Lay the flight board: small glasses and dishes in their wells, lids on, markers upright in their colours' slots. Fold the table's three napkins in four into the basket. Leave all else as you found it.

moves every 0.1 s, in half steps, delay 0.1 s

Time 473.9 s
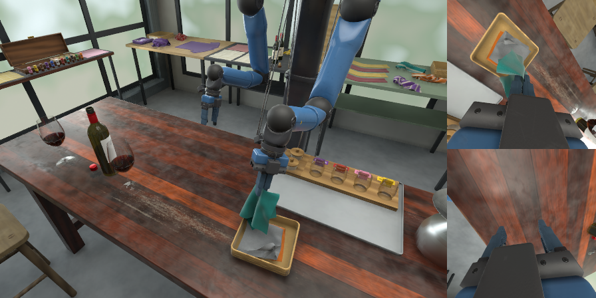C536 R484649512485597479443474422069e551614575 L529636383480594473402478496006e589605457

L495500516497532490500
L495500516497534490500
L495500516497534490500
L493498515497534490500
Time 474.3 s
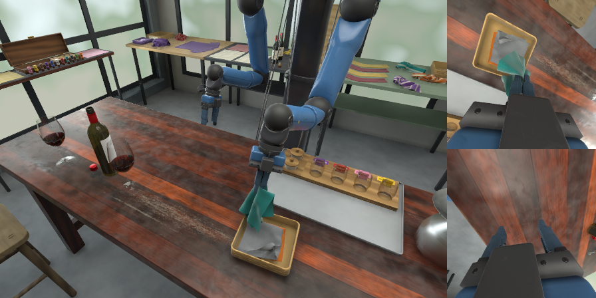C536 R484649512485597479443474422069e551614575 L528636386481595477403486522006e588605458

L495500516497534490500
L496500515498532491500
L496500515498532491500
L495498516497534490500
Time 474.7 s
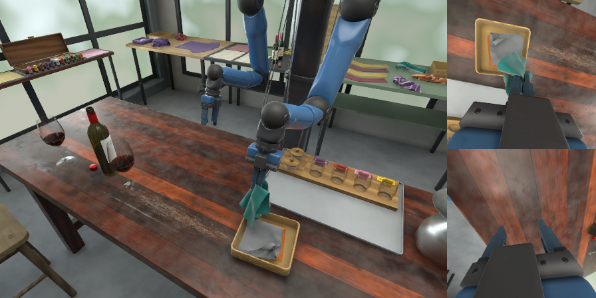C536 R484649512485597479443474422069e551614575 L526636389482596480411494546006e587605458

L495498516499534488500
L496500515497534490500
L496500515497534490500
L496500515497532490500
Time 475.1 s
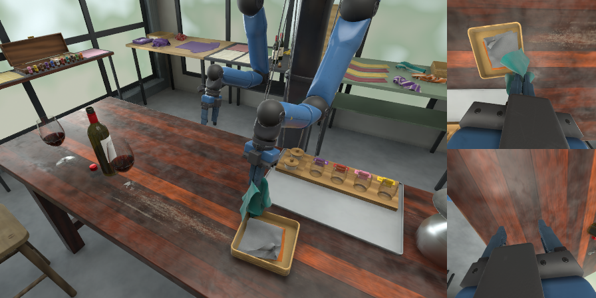C536 R484649512485597479443474422069e551614575 L525636393485597482426501568006e586605458

L495498516498534491500
L495500516498534494500
L495500516496534495500
L496500518496534495500
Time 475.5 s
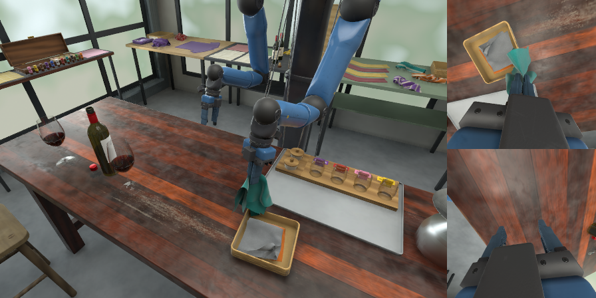C536 R484649512485597479443474422069e551614575 L524636396487598484447507584006e585605459

L496498518498534494500
R502500499497502500497 L495498516498534494500
R507498490490506497500 L493500515496534495500
R513496478482512493500 L495500516496534495500
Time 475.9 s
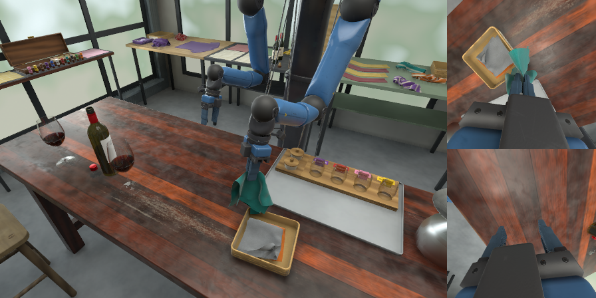C536 R484649512485596478442473423069e551614575 L523636400487598485471511595006e585605461

R517496473478514491495 L496498518496534495500
R519496471476516491493 L496498518496534495500
R519496471474518492500 L496500518498536494500
R519496469474518492496 L495500516498536494500
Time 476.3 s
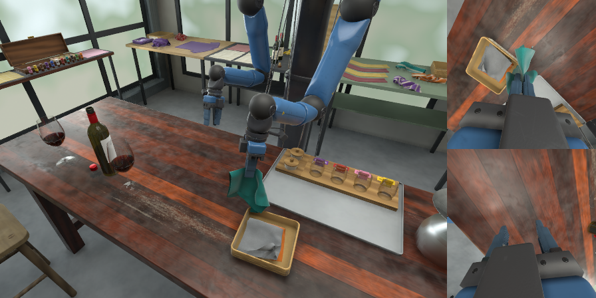C536 R488649506488592464431466436059e554613577 L522636404487598486498514599006e585606463

R519496469474516489500 L495500516496534495500
R516496471476514491500 L496500515496530495500
R510498483485510496500 L499500508498518497500
hold
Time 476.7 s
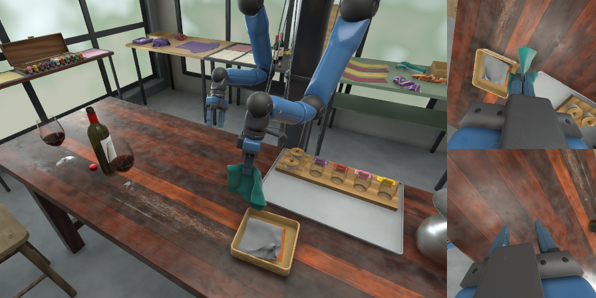C536 R491648499488585449422460451055e558611580 L521636407487598487522516596006e584607464

L501500502500502500500
hold
hold
hold
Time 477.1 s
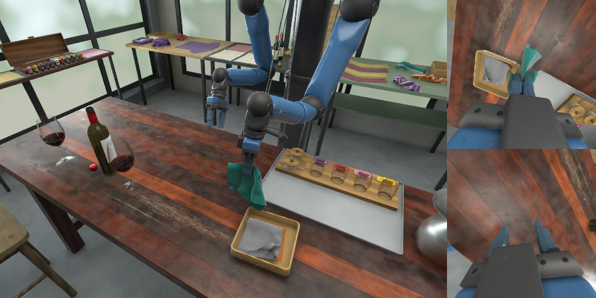C536 R492648499488585448422460452055e558611581 L521636407487598487524516596006e585607464

hold
hold
R508498487489506496497 L498498507499514498500
R514496472478514491493 L495498514498530494500
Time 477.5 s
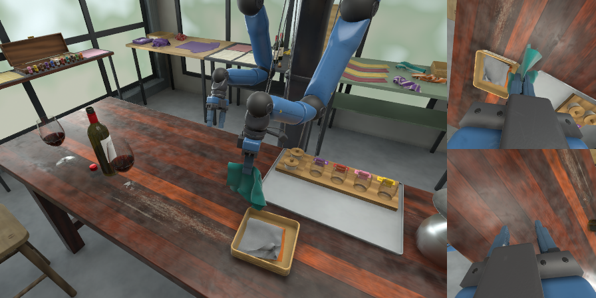C536 R492648499488584447421460453055e558611581 L521636407487598487525516595006e585607464

R517494470476514488500 L496500518498534494500
R517494470477510485500 L496500518496534495500
R521494467476506481500 L496500518496536495500
R521494465478502477496 L495500516496536495500
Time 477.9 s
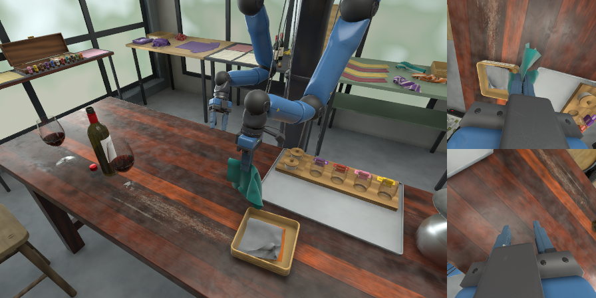C536 R496647492491575434414461468048e560610584 L520636411488599488550516585006e584607465

R521496465479500475500 L495500516496534495500
R519496466479500475500 L495500516498534494500
R519494466478500477500 L497498517498534494500
R519492466478498477495 L496498518496534495500
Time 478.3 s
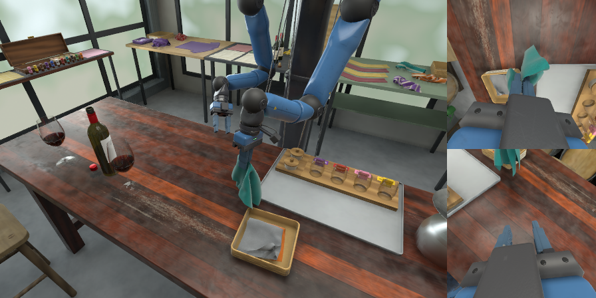C536 R500646484503564423407474474044e559611582 L519636415489599489571515568006e584607467

R521492467479498475500 L496500518496534495500
R519494466479500475500 L495500516496534495500
R519494466479500475500 L496500515498534494500
R518492467481498477496 L497500517498534494500
